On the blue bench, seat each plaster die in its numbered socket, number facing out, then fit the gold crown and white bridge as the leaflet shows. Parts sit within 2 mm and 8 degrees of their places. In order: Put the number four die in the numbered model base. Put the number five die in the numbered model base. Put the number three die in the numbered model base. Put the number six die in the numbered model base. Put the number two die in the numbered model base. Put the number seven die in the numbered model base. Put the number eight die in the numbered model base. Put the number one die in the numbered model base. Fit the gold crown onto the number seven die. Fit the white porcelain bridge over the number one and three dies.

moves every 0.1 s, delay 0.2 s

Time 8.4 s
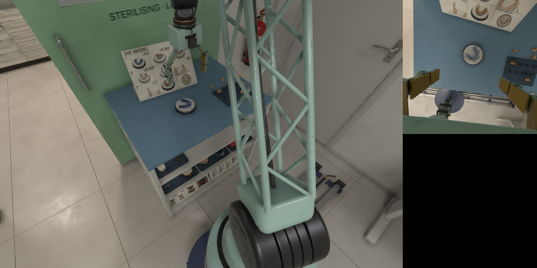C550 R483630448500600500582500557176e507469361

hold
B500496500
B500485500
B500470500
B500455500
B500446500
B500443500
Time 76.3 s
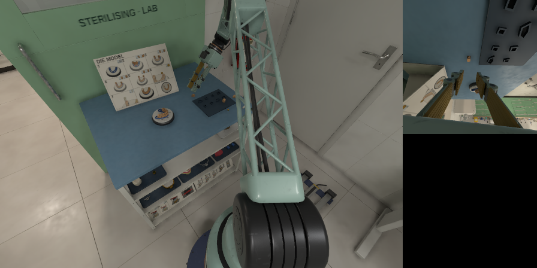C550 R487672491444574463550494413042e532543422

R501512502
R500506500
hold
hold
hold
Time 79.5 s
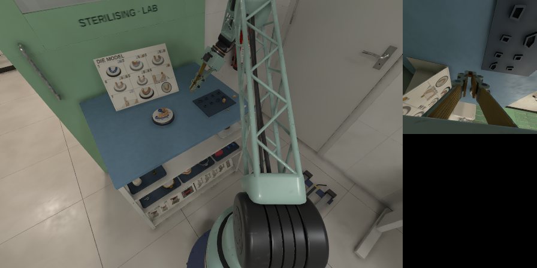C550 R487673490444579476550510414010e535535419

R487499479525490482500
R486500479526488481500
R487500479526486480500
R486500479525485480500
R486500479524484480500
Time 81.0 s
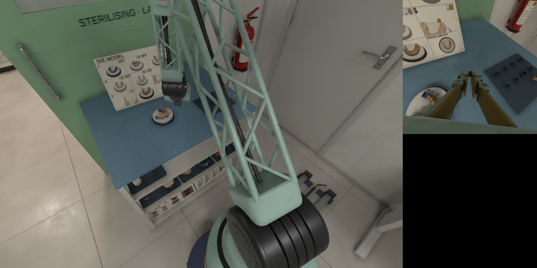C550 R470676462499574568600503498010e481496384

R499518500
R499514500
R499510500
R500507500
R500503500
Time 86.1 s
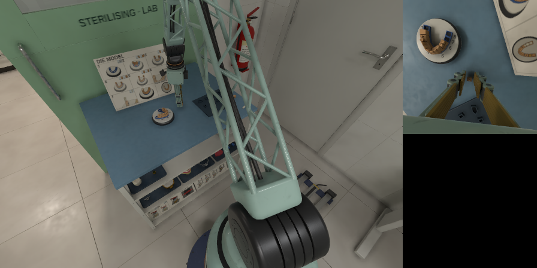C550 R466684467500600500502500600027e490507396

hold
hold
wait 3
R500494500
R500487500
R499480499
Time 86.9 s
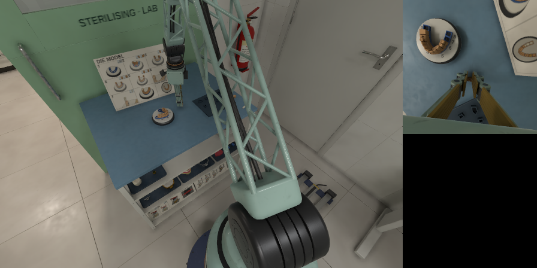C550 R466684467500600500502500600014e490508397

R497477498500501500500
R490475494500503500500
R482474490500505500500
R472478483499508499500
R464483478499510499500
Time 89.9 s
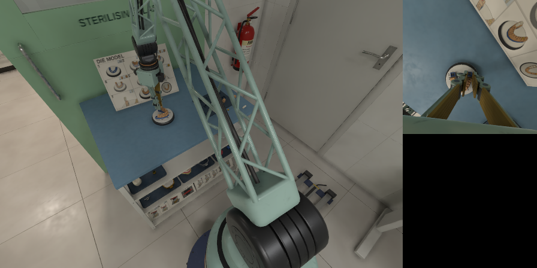C550 R438675450500600500530500595014e473499383

R500504500
R500503500
R500503500
R500504500
R500504500
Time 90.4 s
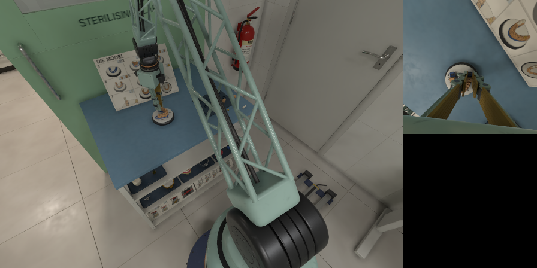C550 R438676450500600500530500595014e473500383

hold
hold
R500500500
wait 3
R500500500500500500510
R500500500500500500508
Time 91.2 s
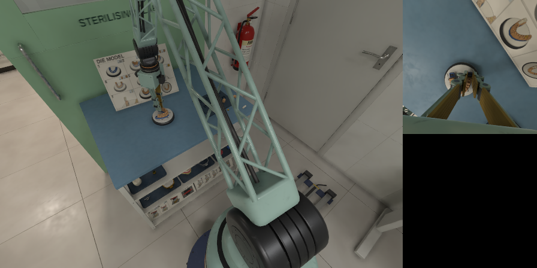C550 R438677450500600500530500595014e473501384

hold
hold
R500498500
R500492500
R501485500
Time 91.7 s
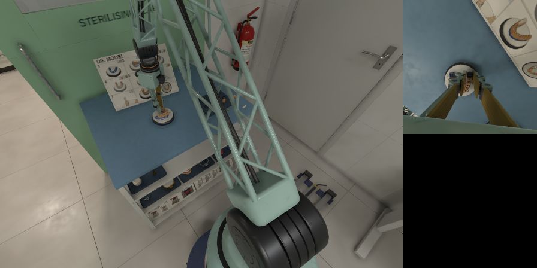C550 R438677450500600500530500595022e473501384

R503478500500501500500
R510477502500505500520
R520481506500511500500
R533489509499517500500
R545496513499523500500
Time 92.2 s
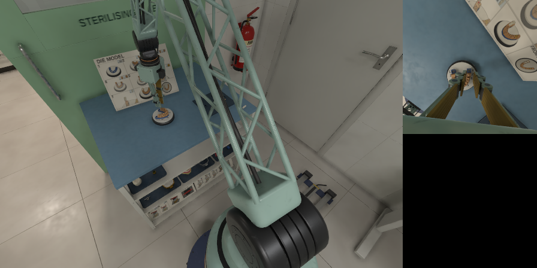C550 R441668450500600501535499594022e476496381

R552500514499527500500
R555504516500528499500
R556504516500529499500
R557504515500529499500
R557503515500529499500
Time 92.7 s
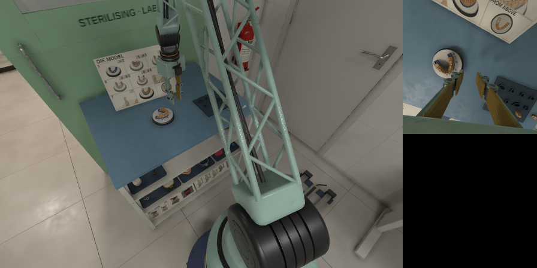C550 R465667457499600500571500570042e490493384

R556504515500529499500
R555503516500529498500
R556504516500529498500
R556503516500529498500
R557504515501529499500
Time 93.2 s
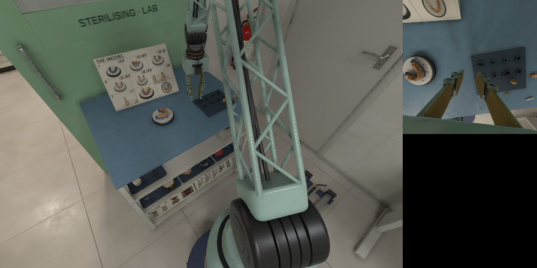C550 R494669464499600500597501525042e508493390

R555503515501529499500
R556503516500528498500
R553504516500527498500
R546507513500524498500
R536508509501518498500
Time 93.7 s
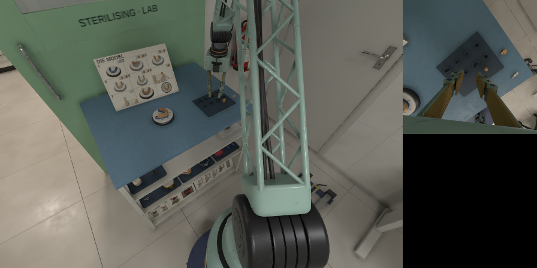C550 R523671472499600499596501473042e525496395

R522508506501511498500
R512507503501506498500
R504504502
hold
R499500500
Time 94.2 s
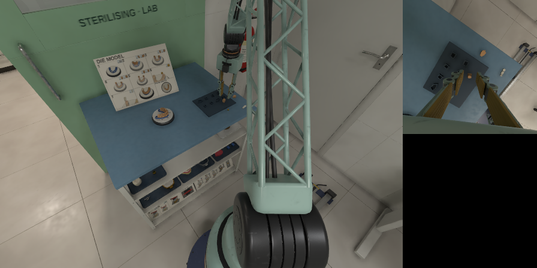C550 R537674475499600500587500450042e535500398

hold
R500500500500500500500
R500500500500500500485
R500504500
R499508499
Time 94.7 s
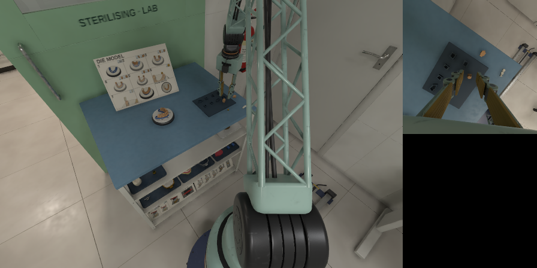C550 R537674475500600500587500451042e535501398

R499512499
R499513500
R499512500
R500509500
R500506500
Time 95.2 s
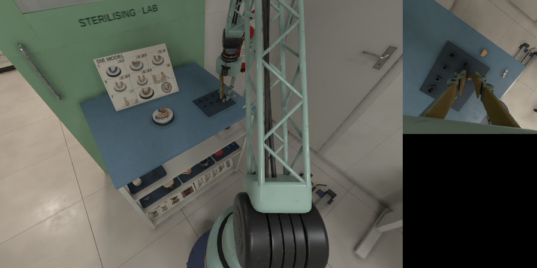C550 R536680475500600500587500451027e535503400

R500504500
hold
R500501500500500500481
hold
hold
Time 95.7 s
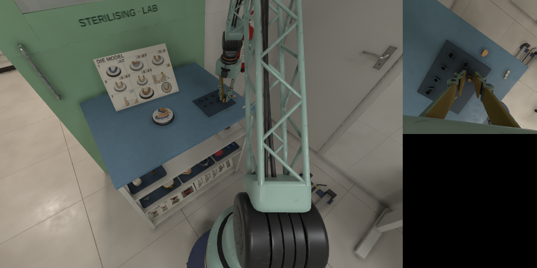C550 R536682475500600500587500451027e535505402

hold
hold
hold
R500500500500500500494
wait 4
R500494499
R499487499
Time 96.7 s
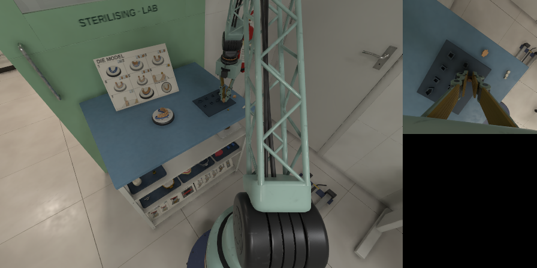C550 R536682475500600500587500451014e535505402

R494479498500498500500
R487476497500494500500
R475476494500487500500
R465478491499481500500
R454483489499476500500
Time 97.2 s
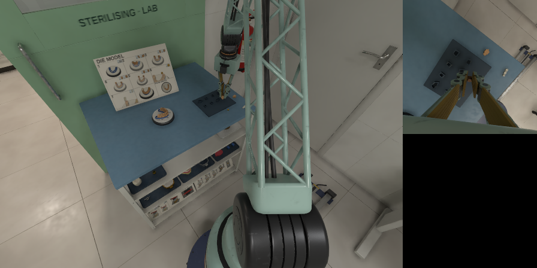C550 R532674474500600501590500456014e533500398

R448487487499473500500
R444493485499471501500
R444496485499470501500
R444499486499470501500
R444500486499470501500
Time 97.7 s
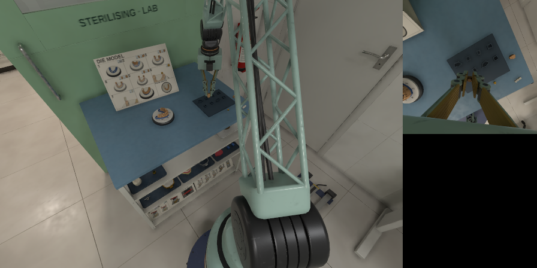C550 R507666468501600501600499501014e518493391

R443500485499470502500
R443500485499470502500
R443500485499471502500
R443500485500471501500
R443500485500470501500
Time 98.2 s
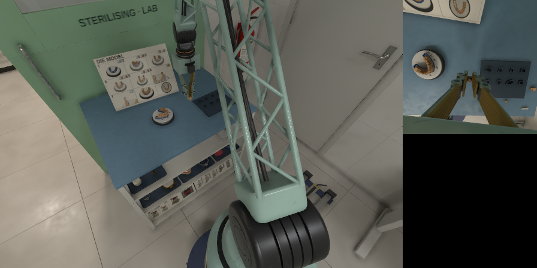C550 R478666461501600500585499552014e501492387

R444500486500470501500
R444501486499470502500
R445501486499471502500
R452503488499475502500
R461505491500480502500
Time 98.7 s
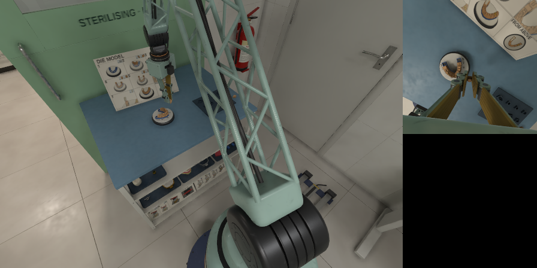C550 R449666454501600500546499589014e483494382

R475507494500487502500
R486507496500493502500
R496505499
R499502500
hold
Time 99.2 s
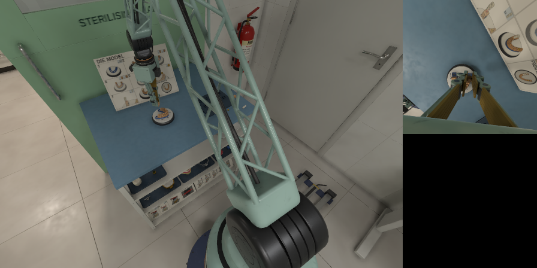C550 R434669450501600500521500598014e472497380

R500500500500500500500
hold
R500502500
R500504500
R500506500
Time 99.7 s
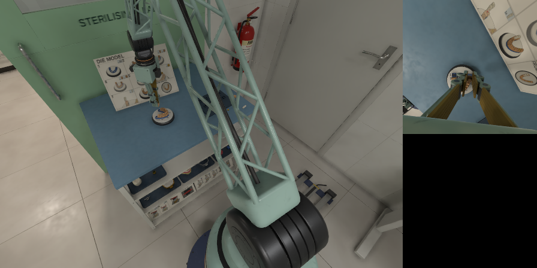C550 R434669450500600500521500598014e473497380

R500506500
R500506500
R500506500
R500506500
R501505500
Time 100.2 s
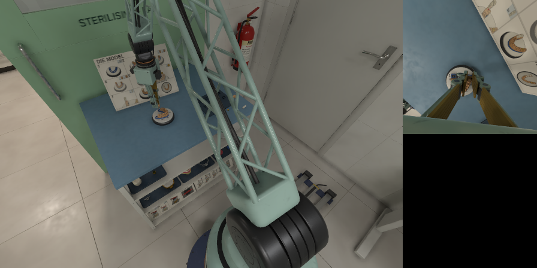C550 R434672450500600500521500598014e472499382

R502505500
R502504500
R502503500
R501503500
R500504500
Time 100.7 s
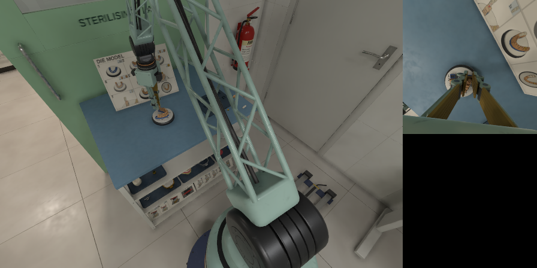C550 R435675450500600500521500598014e472500383

R500504500
R500504500
R500504500
R500503500
R500503500
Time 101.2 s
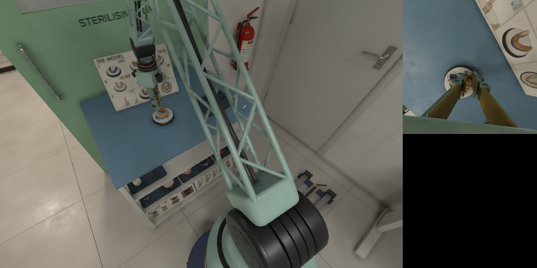C550 R435677450500600500521500598014e471502383

hold
hold
R500501500500500500510
R500501500500500500507
hold
hold
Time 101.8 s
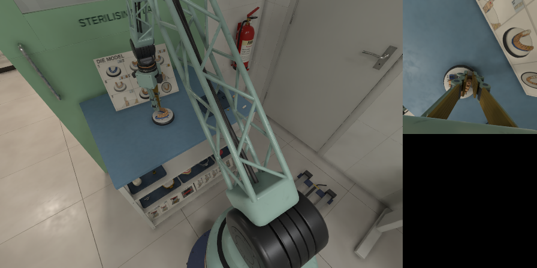C550 R435677450500600500521500598014e471502384

R500499500
R500493500
R500486500
R502479500499502500500
R507476502499505500521
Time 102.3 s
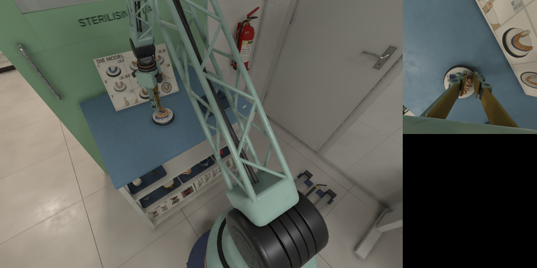C550 R435676450500600500521500598021e471502383

R517480506497511500500
R529485510495517500500
R541495514492524499500
R550500517491529499500
R554503518490532499500
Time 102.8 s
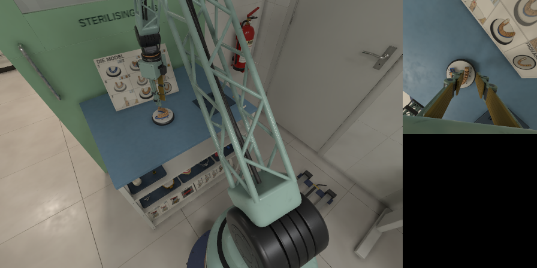C550 R444666453500600496539504592042e478496382

R555504519489533499500
R555503518489533499500
R555504518490533499500
R555503518490532499500
R556503519489532499500
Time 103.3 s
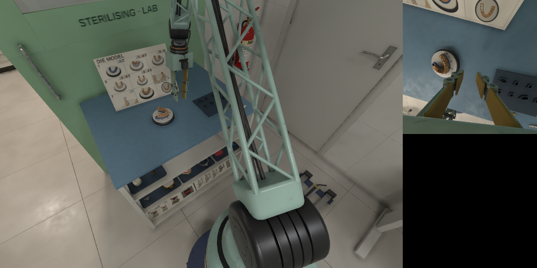C550 R471667462493598480583517554042e497503395

R555504519488531499500
R555504519488531500500
R555504518488530500500
R555504518488530500500
R555504518487529500500
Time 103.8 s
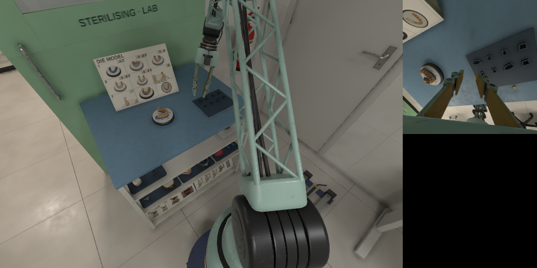C550 R500669471479592468598521496042e521513407

R555504518487528501500
R555504519487527502500
R555504519487526502500
R555504519486525502500
R554504518486524503500
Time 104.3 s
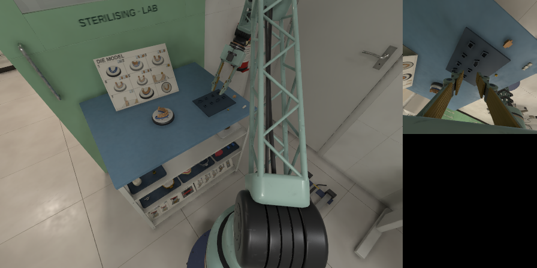C550 R528670480460584463582515445042e548529415

R551506517487521504500
R545508515489518504500
R534512512491513503500
R523514508494508502500
R510515504497504502500
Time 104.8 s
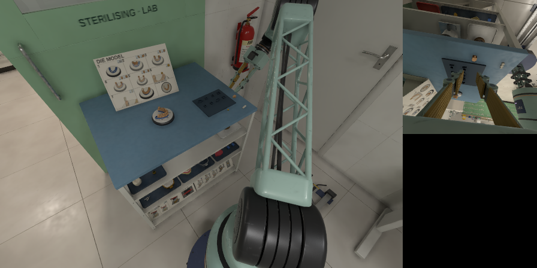C550 R554672488442573463555502417042e573551420

R503514501
R499509500
hold
hold
hold
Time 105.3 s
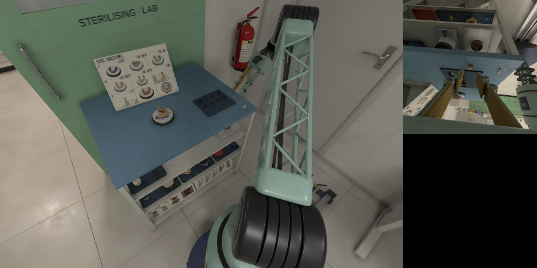C550 R558678490438570463551500414042e580563421

R499504500501500499486
R499508500
R499512500
R499513500
R499512499
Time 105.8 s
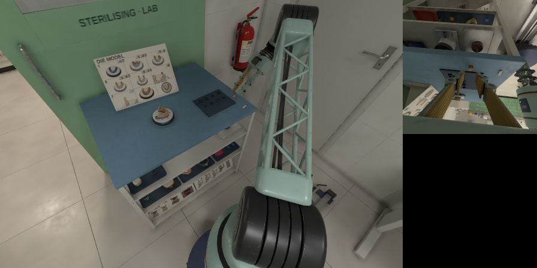C550 R558680490439571464551500414031e579562422

R500509500
R501507500
R500504500
hold
hold
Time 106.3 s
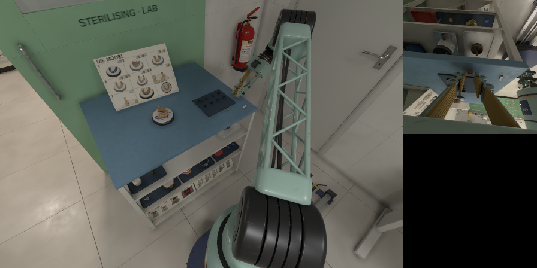C550 R558685490439570464551500414028e579566422

hold
R500500500500500500472
R500501500
hold
hold
hold
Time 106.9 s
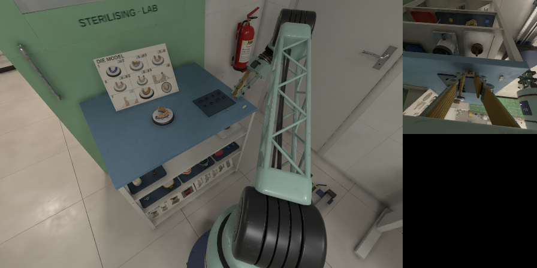C550 R558685490439571464551500414027e579566422

hold
hold
hold
R500494500
R500487500
R501479500
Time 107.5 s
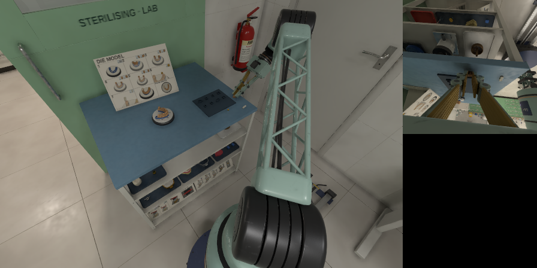C550 R558685490439571464551500414014e579566423

R500476499500499499500
R499476496502498496500
R497480492505496493500
R495488486508492488500
R494494482511488483500
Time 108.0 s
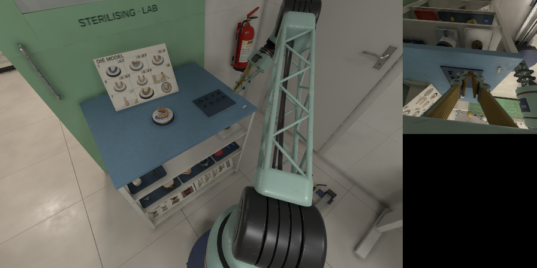C550 R557675489441573465552501414014e578557420

R492497479514483480500
R492498477516479479500
R492499476518476479500
R492499475519474479500
R492499475519471480500
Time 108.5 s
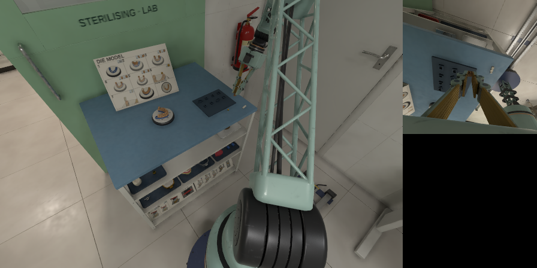C550 R554673479471592473572503430014e563526412

R491499475519470482500
R490499475519469485500
R490499475519469489500
R489500475519470493500
R489500474518470497500
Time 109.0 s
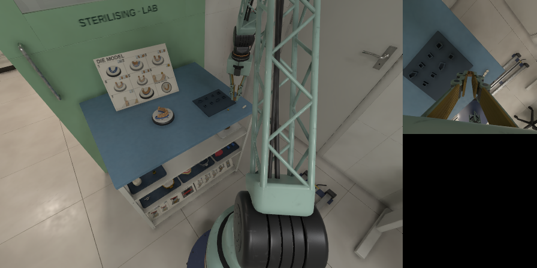C550 R550674466505600502597495475014e542497395

R489500474518471500500
R490500474517472503500
R491503473517475505500
R485510467517479507500
R488503474518482510500
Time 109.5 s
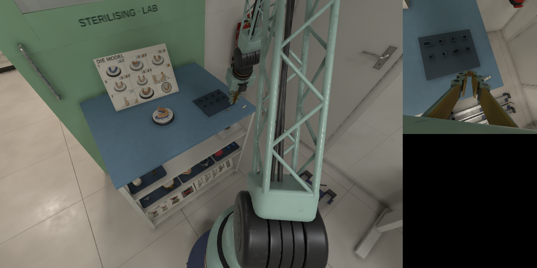C550 R544673454499593536597493524014e541483382

R490504476516483513500
R491507478515486516500
R494511484512490515500
R497515490508494512500
R499520496504497507500
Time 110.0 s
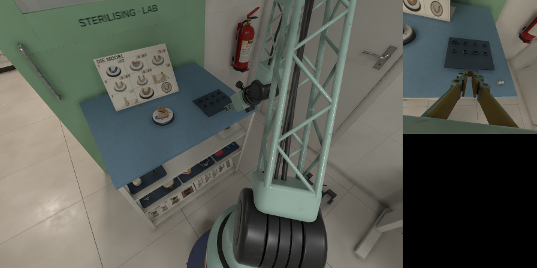C550 R538675441473577558588496548014e558490386

R502521499
R502518501
R502514501500500500500
R501509500
R501506500
